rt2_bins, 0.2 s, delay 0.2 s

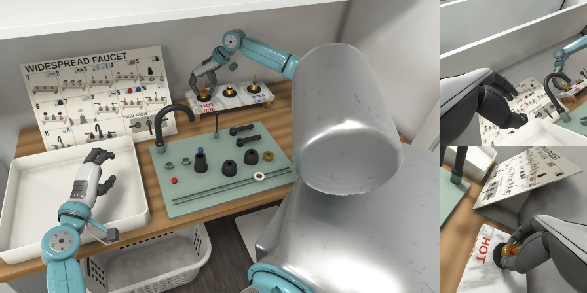R 660 -373 92, -1 -1 -100, 85 52 -1, 27, tips 16 26 124, 22 67 125, 4 68 126. L 588 109 148, 35 -78 -51, -37 39 -84, 40, tips 15 -19 124, 21 -75 125, 4 -74 125. Base. Camera 81 375 709, 40 -60 -69, -82 -57 2

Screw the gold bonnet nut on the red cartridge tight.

0 129 128 128 128 127 50 224 128 128 128 128 128 128 128 128 128 128 128 128 128 128 128 148 128 128 128 128 128 128 128 128 128 128 128 128
